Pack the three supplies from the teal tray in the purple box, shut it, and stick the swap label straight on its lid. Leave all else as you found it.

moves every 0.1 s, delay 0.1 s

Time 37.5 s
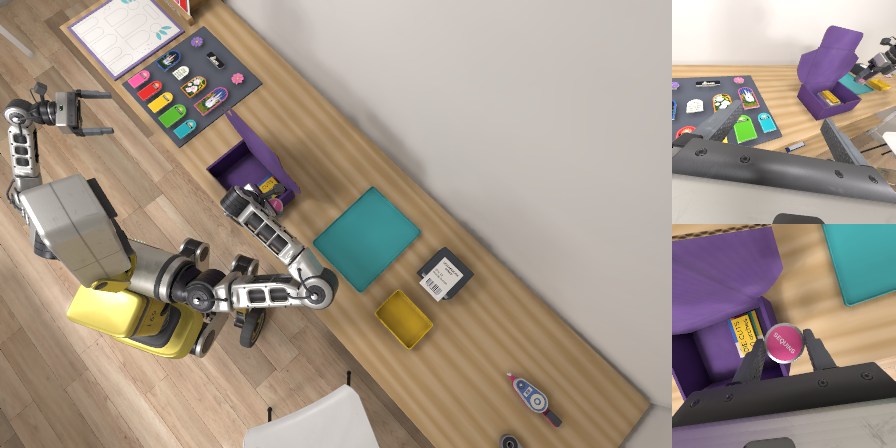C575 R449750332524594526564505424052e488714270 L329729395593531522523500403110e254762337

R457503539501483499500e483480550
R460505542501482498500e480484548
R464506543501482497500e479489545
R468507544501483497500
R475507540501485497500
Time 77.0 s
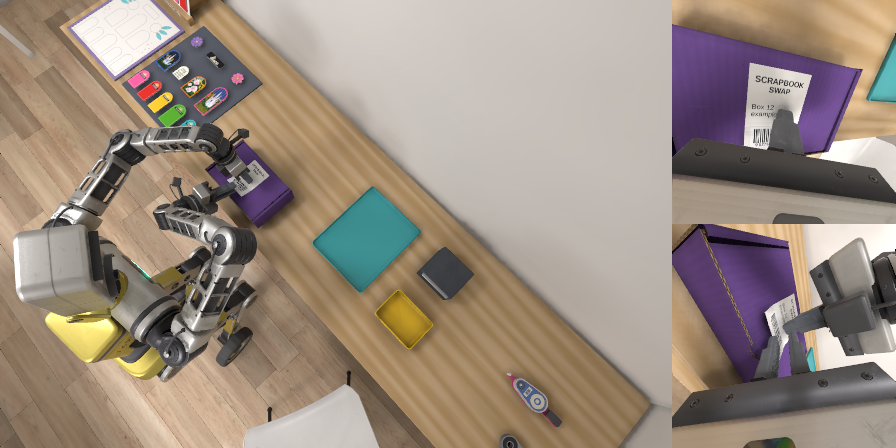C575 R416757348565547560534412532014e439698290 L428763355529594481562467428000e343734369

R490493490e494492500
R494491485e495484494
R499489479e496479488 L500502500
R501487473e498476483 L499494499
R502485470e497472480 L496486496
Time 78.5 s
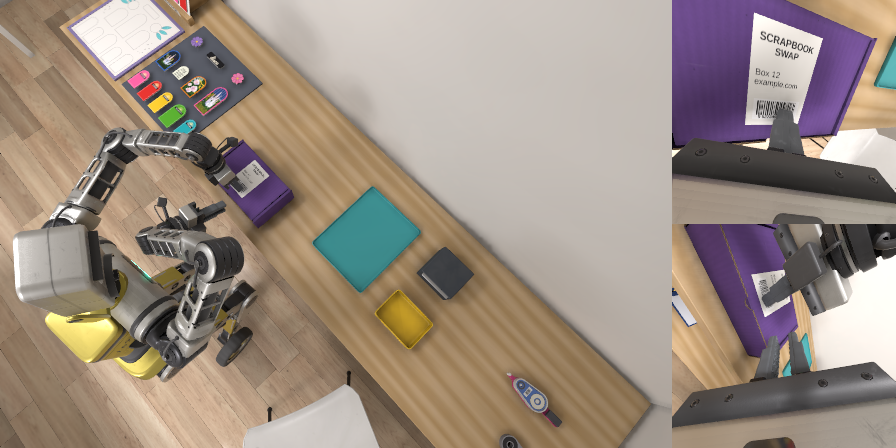C575 R414747329565547560534412532014e437682280 L420763349529594481562467428000e337735371

R513500486 L497476500500500500540
R518500480 L490464505
R519500479 L480463512
R516500482 L471466519
R512500487 L466470523
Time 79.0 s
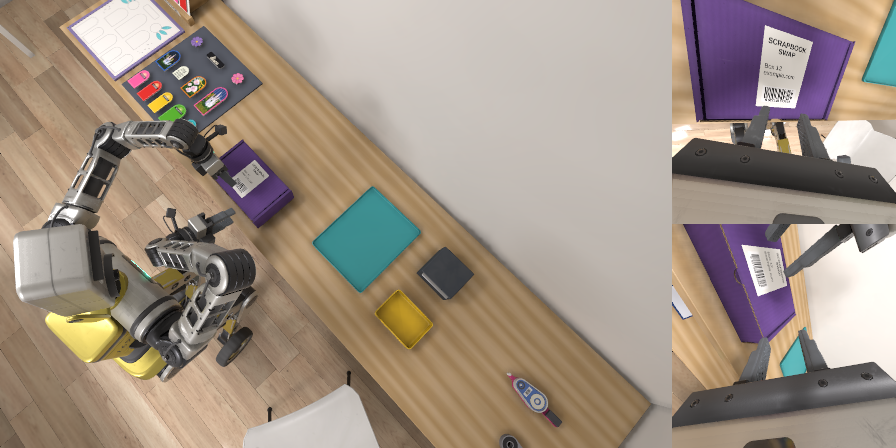C575 R422747321565547560534412532040e444681273 L414748352529594481562467428040e335729372

R506500493 L465473525
L468476523e473484503
Re498498500 L475481518e476482502
L482487512e483489501
L491494506e493494500
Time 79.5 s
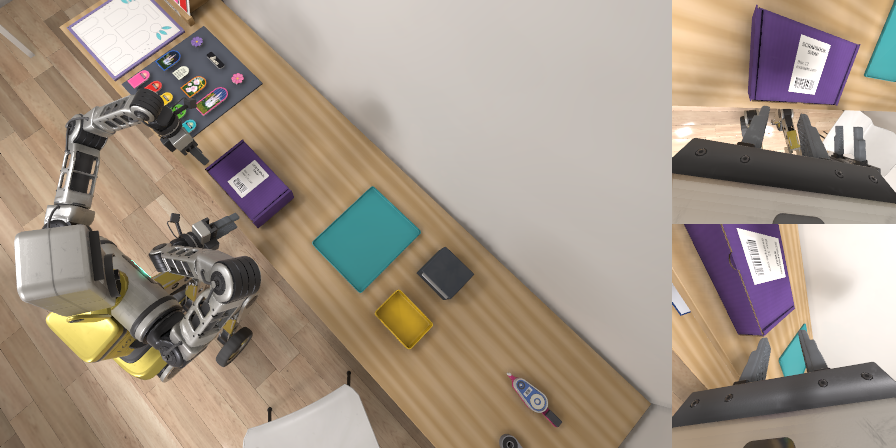C575 R424747318565547560534412532040e447681269 L398735363529594481562467429040e321722374

hold
hold
L500499500
hold
hold
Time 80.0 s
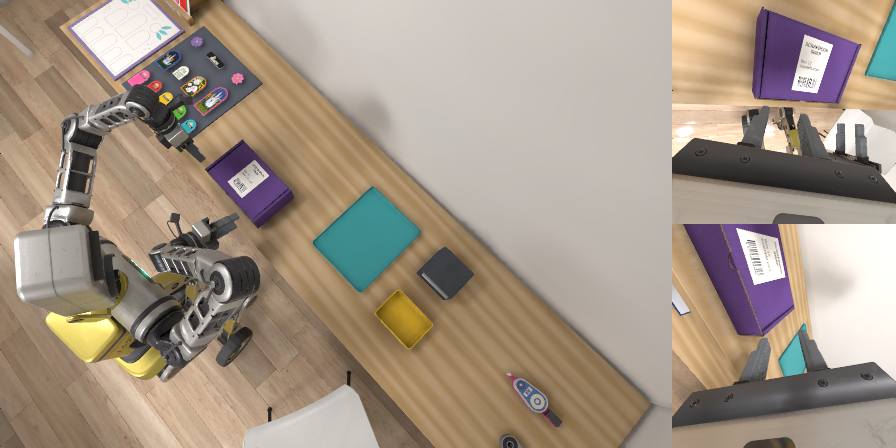C575 R424747318565547560534412532040e446681269 L396735364529594481562467428040e318720374

hold
hold
hold
hold
hold
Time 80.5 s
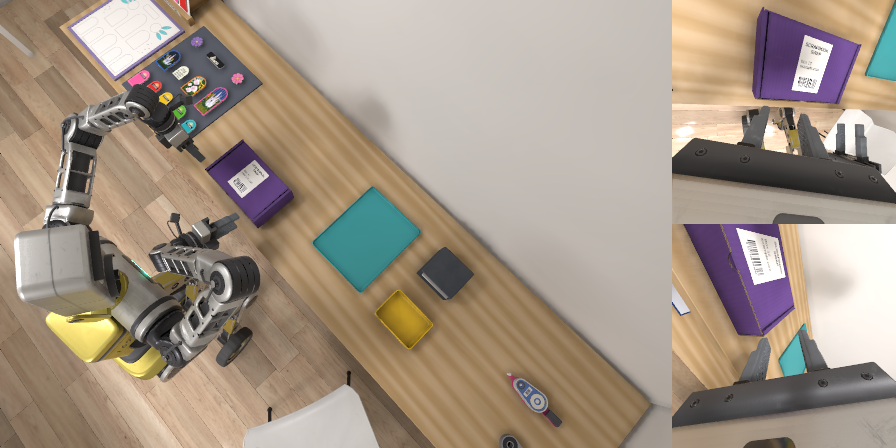C575 R424747318565547560534412532040e446681269 L396735364529594481562467429040e318720374

done
